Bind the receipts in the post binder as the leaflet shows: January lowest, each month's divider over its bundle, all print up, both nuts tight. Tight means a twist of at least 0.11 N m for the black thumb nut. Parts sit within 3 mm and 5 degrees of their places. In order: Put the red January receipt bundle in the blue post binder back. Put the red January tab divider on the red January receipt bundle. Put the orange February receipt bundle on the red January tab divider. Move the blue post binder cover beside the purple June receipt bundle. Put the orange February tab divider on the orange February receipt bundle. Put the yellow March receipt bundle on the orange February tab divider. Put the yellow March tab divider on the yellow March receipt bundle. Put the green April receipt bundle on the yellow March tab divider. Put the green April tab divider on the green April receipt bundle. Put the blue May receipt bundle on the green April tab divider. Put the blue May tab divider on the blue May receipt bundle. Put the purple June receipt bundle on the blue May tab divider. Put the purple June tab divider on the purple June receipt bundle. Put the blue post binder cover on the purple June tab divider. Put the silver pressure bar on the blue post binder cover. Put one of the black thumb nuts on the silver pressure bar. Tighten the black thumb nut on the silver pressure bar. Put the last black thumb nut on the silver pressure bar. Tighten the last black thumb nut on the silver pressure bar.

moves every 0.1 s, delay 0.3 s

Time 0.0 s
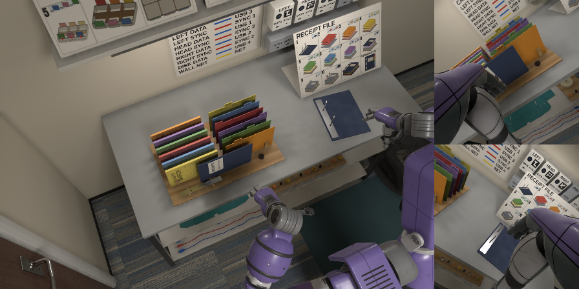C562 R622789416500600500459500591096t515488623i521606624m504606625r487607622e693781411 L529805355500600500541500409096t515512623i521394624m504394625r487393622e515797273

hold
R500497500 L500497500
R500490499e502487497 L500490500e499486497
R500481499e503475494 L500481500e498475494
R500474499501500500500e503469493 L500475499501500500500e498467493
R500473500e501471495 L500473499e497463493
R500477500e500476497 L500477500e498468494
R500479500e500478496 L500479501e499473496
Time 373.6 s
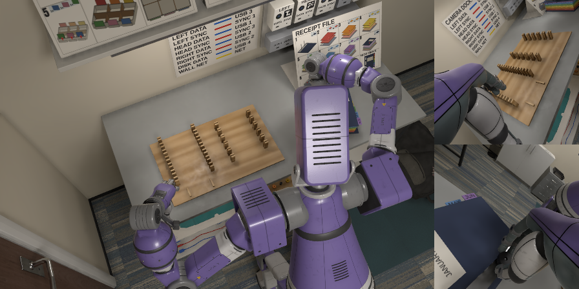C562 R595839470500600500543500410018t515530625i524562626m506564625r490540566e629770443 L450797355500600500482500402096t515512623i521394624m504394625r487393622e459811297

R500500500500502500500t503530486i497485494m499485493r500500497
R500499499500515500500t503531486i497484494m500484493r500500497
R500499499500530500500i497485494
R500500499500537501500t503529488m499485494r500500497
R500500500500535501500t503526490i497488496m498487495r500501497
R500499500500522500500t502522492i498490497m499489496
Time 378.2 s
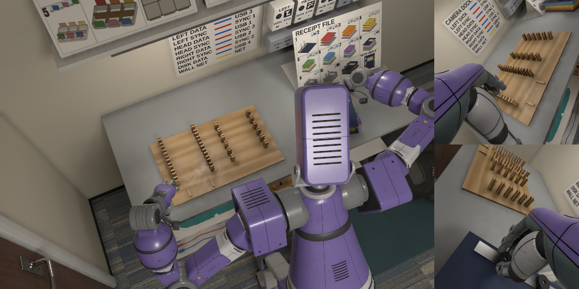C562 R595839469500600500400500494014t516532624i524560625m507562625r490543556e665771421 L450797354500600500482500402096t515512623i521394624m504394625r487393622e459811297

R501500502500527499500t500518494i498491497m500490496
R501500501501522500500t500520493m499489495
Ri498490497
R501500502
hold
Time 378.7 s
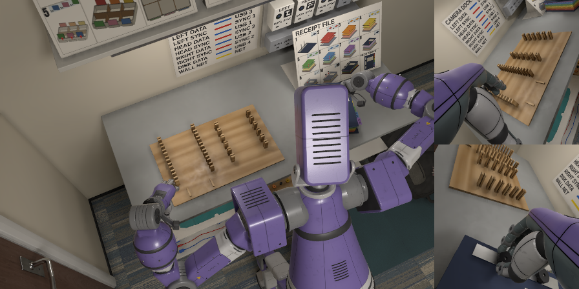C562 R595839469500600499400500508014t515532624i524559625m506563625r490543556e668771419 L450797355500600500482500402096t515512623i521394624m504394625r487393622e459811297

R501500502500502500500
R502500502500515499500t500518494i497491497
R501500502500527499500e510504488
R501500502501521500500
R502500502501509500500t500517494m500490496
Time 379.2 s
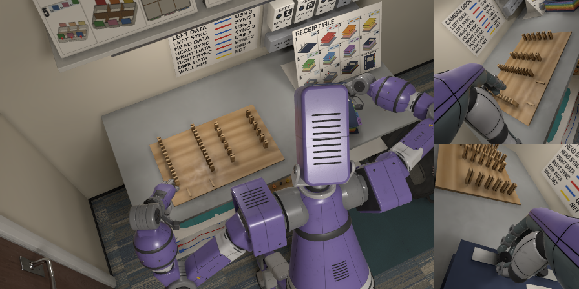C562 R595839469500600499403500523013t515532624i525559625m506562625r490543556e669771417 L450797355500600500482500402096t515512623i521394624m504394625r487393622e459811297

R502500502
hold
Rt500513496i499493497m500493497
R502500502500496500500t500504499i500498499m500497499
R502500502500490500500t500499500i500501500m500501500
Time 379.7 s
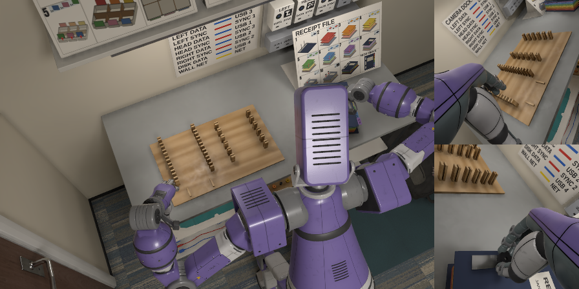C562 R594839469500600500412500547014t515532624i523559626m506562625r490543556e672773414 L450797355500600500482500402096t515512623i521394624m504394625r487393622e459811297

R502500502501478499500t500499500m500501500e495505508 Le500500500
R502501501501465499500t499498500i499501500m500502500
R501501501500455500500t499498500i499501500m500502500
R500501501500450500500t499494500i499505499m500506500r500499502
R500501500500445500500t500495500i500506499m500504500r500499505
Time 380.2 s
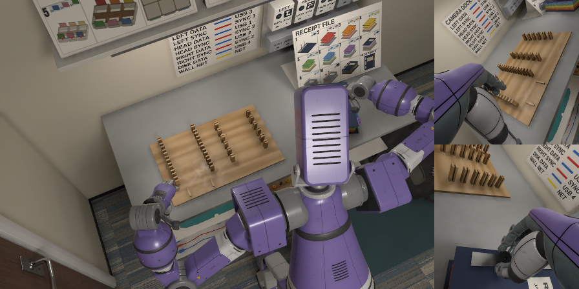C562 R595839470500600500406500533017t516530624i524562626m506564625r490543556e671773415 L450797355500600500482500402096t515512623i521394624m504394625r487393622e459811297

R500500500500445500500r500497506
R500500500499445500500t500499500i501502500r500498506
R499500500499445499500r500499505
R499500500500445499500i500499500r500500504e459496526
R500500500501445499500
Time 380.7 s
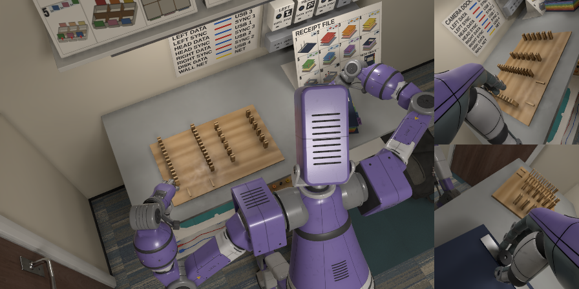C562 R595839470499600501416500445029t515525624i523569625m506569625r490541560e656775430 L450797355500600500482500402096t515512623i521394624m504394625r487393622e459811297

R501500500501445498500
R500501500500444498500
R500500501500445498500e475487510
R500500501501445499500e482481506
R501499500501444499500
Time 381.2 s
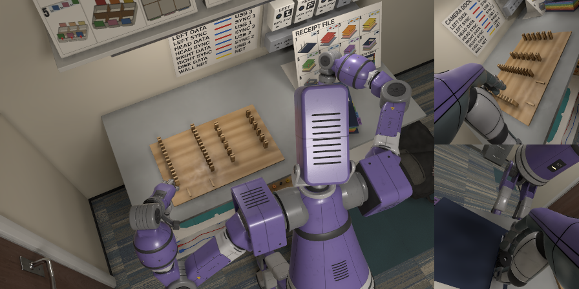C562 R595839470499600500502500400029t515525624i524569625m506569625r490540566e636775441 L450797355500600500482500402096t515512623i521394624m504394625r487393622e459811297

R500499500501445499500
R500500500500444499500
R500500501500445500500e509488495
R500500500500446500500
R500500500500445500500
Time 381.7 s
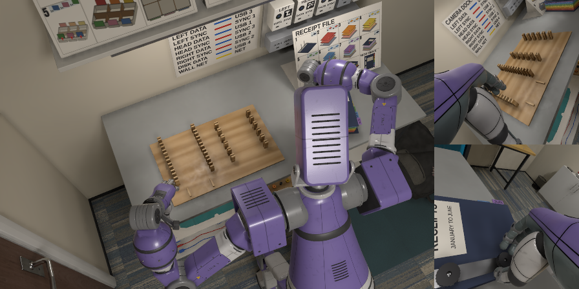C562 R595839470500600500586500449029t515525624i524569625m506569625r490540566e629768443 L450797355500600500482500402096t515512623i521394624m504394625r487393622e459811297

R499500499500455500500
R500500499500477500500
R500500500
hold
hold
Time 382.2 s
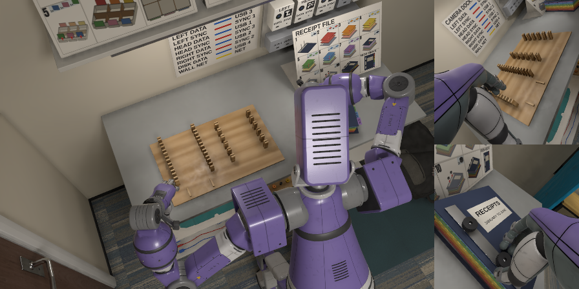C562 R595839470500600500591500541029t515525624i524569625m506569625r490540566e638763439 L450797355500600500482500402096t515512623i521394624m504394625r487393622e459811297

Rt500505500i500495500m501496500
hold
Ri500495500m500495500
R500500501t500499500i500495500m500495500
Ri500496500m500495500
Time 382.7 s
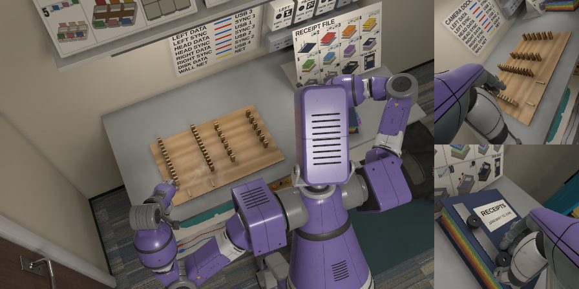C562 R595839470500600500588500547028t515525624i524568625m506568625r490540566e639763439 L450797355500600500482500402096t515512623i521394624m504394625r487393622e459811297

Rt501509498i500497499m500498499
R500500500t502525493i499491497m499492496r500501498
Rt504538484i497485493m499485492r500500497
Rt505540480i497482492m499483491r500500497
Rt504538482r500500497
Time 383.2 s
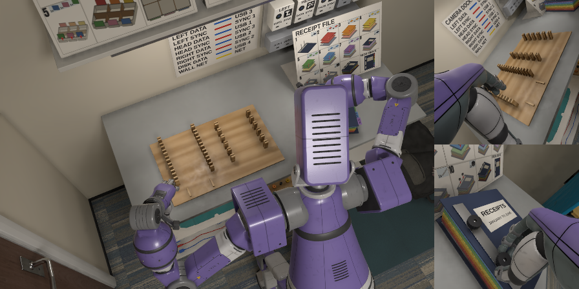C562 R595839470500600500589500546019t515527624i524561625m506561625r490540566e639763439 L450797355500600500482500402096t515512623i521394624m504394625r487393622e459811297

R502500500500510500500t503535483i498483493m499484492r500500497
R502500500500529500500t502532485i497485494m499485493
R502500500500545500500t502528488i497488496m499488495r500501497
R502500500500552499500t502525491i498491497m500490496e481508510
R502500499500552499500t502522492i499491497r500501497e482502508
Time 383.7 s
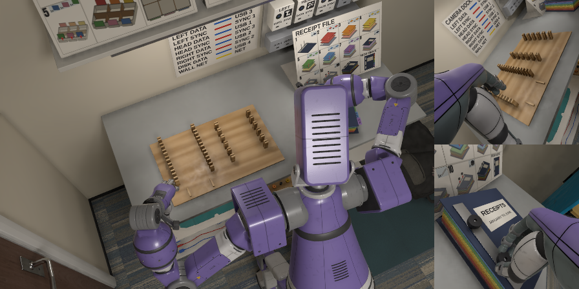C562 R594840470500600500591500542013t516532624i524559624m506560624r490541561e638764439 L450797355500600500482500402096t515512623i521394624m504394625r487393622e459811297

R501500499500552500500t502520493i499492497m500491496
R501500500500553500500t502518494i499494498m500493497r500501498e492506504
R501500500499552500500t502516495i499495498m499492497
R501500499500552500500t503517495r500501499
R501500499500552500500t504519494i498493498m499490496
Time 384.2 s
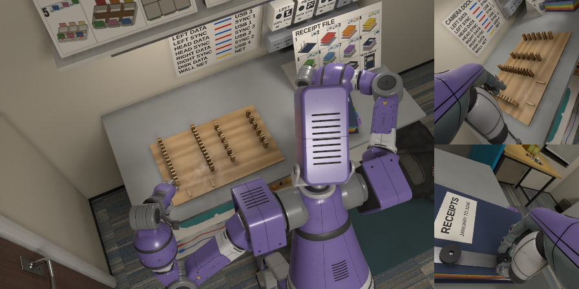C562 R595839470500600501590500456014t514531624i524559625m506561625r490542557e629767443 L450797355500600500482500402096t515512623i521394624m504394625r487393622e459811297

R501500500500552500500t504522493i498492497m500489495
R501500500500552501500t504523492i498491497
R500500500500542501500e523502490
R500500500500523501500t506521493m499487495
R500500500500507500500
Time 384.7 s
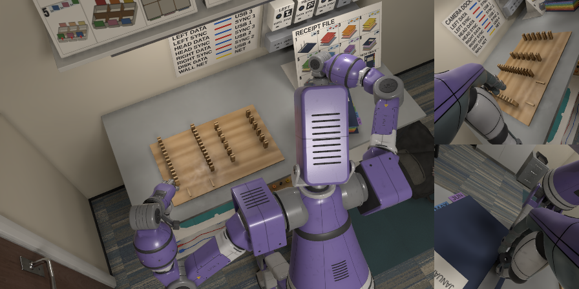C562 R595840470500600500517500401014t513531624i523559625m506562625r490543556e632771442 L450797355500600500482500402096t515512623i521394624m504394625r487393622e459811297

Rt510520493i498494497
hold
R499500501500503500500t511518494i498494498m499487495
R499500501500510500500t510520493m499487494
R500500500500512500500t510521493i499492498m499486494
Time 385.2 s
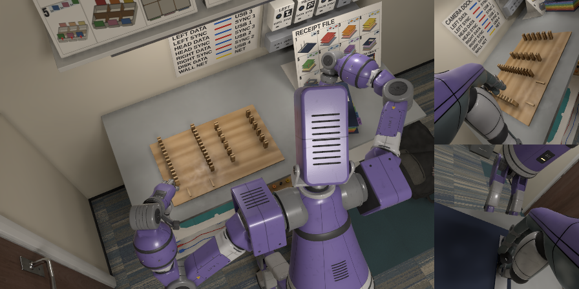C562 R595840470500600500479500402013t510532624i524558624m507563625r490543556e639772440 L450797355500600500482500402096t515512623i521394624m504394625r487393622e459811297

R500500500500507500500i498491497
Rt510521493i498492497
Rt510519493i498493497
Rt511519494m498487495
R500500501500504500500t511518494i499494497
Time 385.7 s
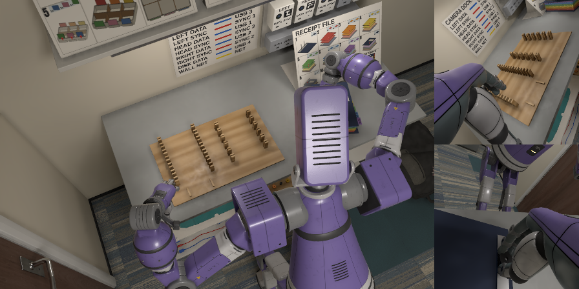C562 R595839470500600500468500405013t512532624i524558625m507563625r490543556e641772439 L450797355500600500482500402096t515512623i521394624m504394625r487393622e459812297

R500500500500510500500
R500500500501512501500i498493498m500488495
R500500500500508501500t510520493i498492498
R500500500500503500500t510521492i497491497m500487494
hold
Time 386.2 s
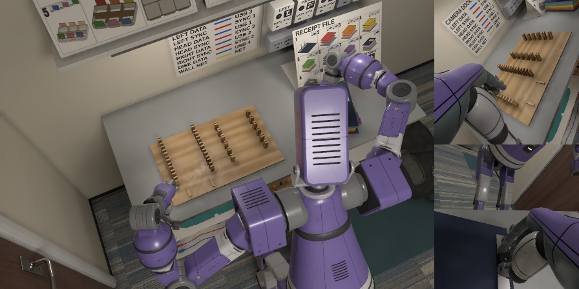C562 R595840470500600500462500408013t513532624i524558624m505562625r490543556e642772439 L450797355500600500482500402096t515512623i521394624m504394625r487393622e459812297

Rt510520493i498492497m500488494
R500500500500504500500t510518494m500488495
R500500500500510500500i498492497
R500500500500512500500i498493497m500489495
Rt509517494
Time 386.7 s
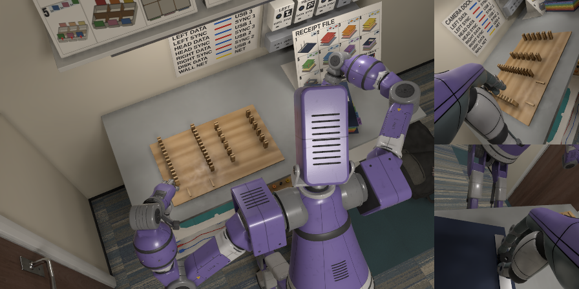C562 R595840470500600500456500410013t514532624i523559625m505562625r490543556e644772438 L450797355500600500482500402096t515512623i521394624m504394625r487393622e459812297

hold
R499500501500501500500
Rt510520493i498492497m500488494
R500500500500504500500t510521493m500487494
R500500500500510500500t510521492
R500500500500512500500i497491497
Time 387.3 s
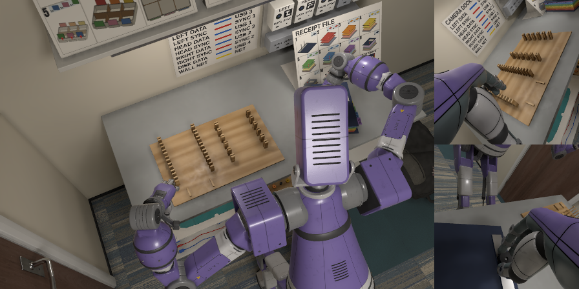C562 R595840470500600500446500416013t514532624i524558624m505562625r490543556e646772436 L450797355500600500482500402096t515512623i521394624m504394625r487393622e459812297

R499500501500508500500
Rt504520493i498492497m499484493
Rt500519494
hold
Rt500510497i499496499m501491497
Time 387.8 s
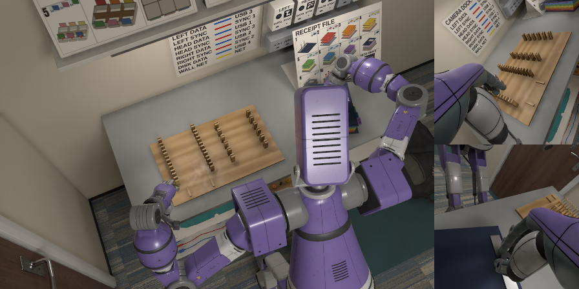C562 R595840469500600500436500423009t521535623i523557624m506563625r490543556e649773435 L450797354500600500482500402096t515512623i521394624m504394625r487393622e459812297

Rt501501499i499500500m501499500
Rt501499499i500501500m501501500
R499500501t501499499i500502499m500501499
Rt500498500i500502500m500501500
Rt500498500i500503500m500502500
Rt498491501i500511501m500508500r500499503
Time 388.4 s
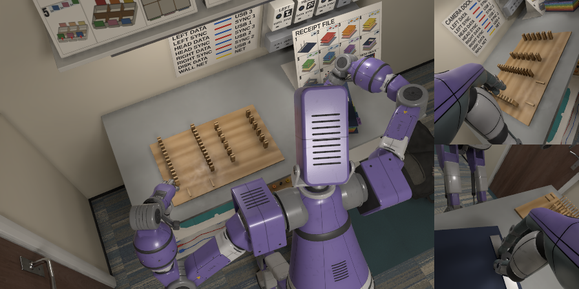C562 R595840469500600500435500424012t521534623i523558624m506564626r490543556e649773435 L450797355500600500482500402096t515512623i521394624m504394625r487393622e459812297

Rt496485501i501520501m500515500r500499505
Rt495481501i499526500m500517500r500499506
Rt496484500i500517500r500499506
Ri500507500m501506500r500499505
hold
Rt499498500i500499500r500499502
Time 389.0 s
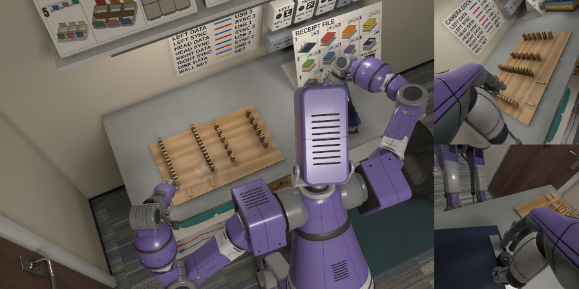C562 R595839470500600500435500424044t518519624i524578625m506579625r490542560e649773435 L450797355500600500482500402096t515512623i521394624m504394625r487393622e459812297

Ri500499500
R501494500e500495500
R501482500e502489497
R505469500
R513459501
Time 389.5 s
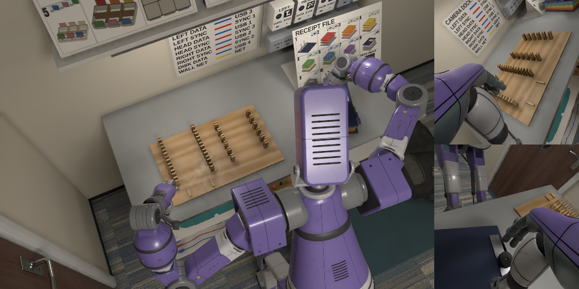C562 R595839470500600500435500424060t515509624i524585625m507584625r490540566e649773435 L450797355500600500482500402096t515512623i521394624m504394625r487393622e459812297

R524456501
R535460501
R543468501500500500500
R547473502
R549474501
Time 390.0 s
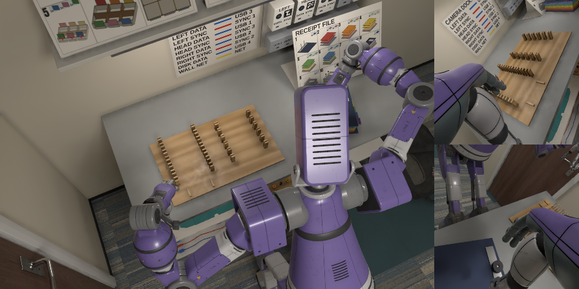C562 R602820470500600500435500424060t515509624i524584625m507584625r490540566e653766432 L450797355500600500482500402096t515512623i521394624m504394625r487393622e459811297

R550474501
R545478501e503491496
R537482502
R525487501
hold
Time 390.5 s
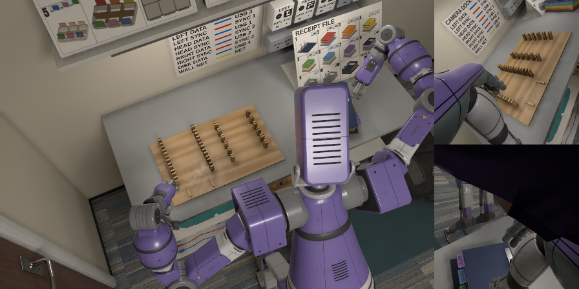C562 R627806473499600500435500424060t515509624i524584625m507584625r490540566e660764425 L450797355500600500482500402096t515512623i521394624m504394625r487393622e459811297

R503499500
hold
hold
hold
hold
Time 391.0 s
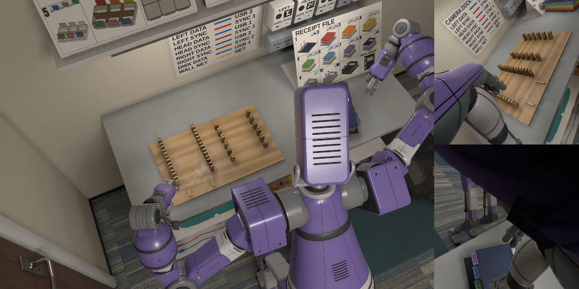C562 R636801474500600500435500424060t515509624i524584625m507584625r490540566e660762425 L450797355500600500482500402096t515512623i521394624m504394625r487393622e459811297

hold
hold
hold
hold
hold
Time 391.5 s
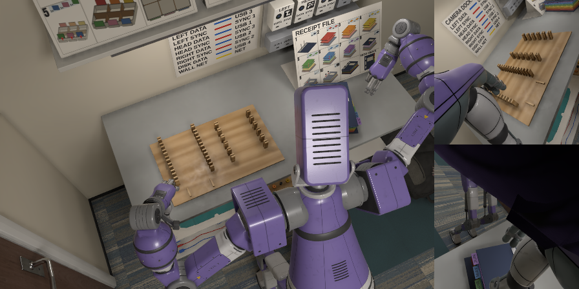C562 R636802474500600500435500424060t515509624i524584625m507584625r490540566e660762425 L450797355500600500482500402096t515512623i521394624m504394625r487393622e459811297

hold
hold
hold
hold
hold
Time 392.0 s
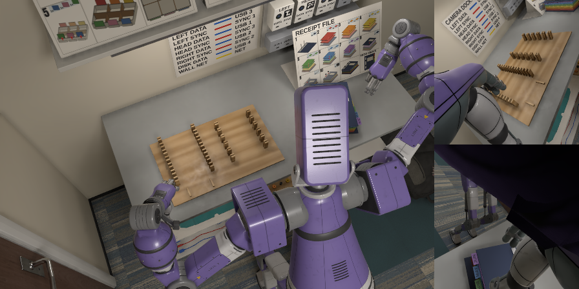C562 R636802474500600500435500424060t515509624i524584625m507584625r490540566e660762425 L450797355500600500482500402096t515512623i521394624m504394625r487393622e459811297

done
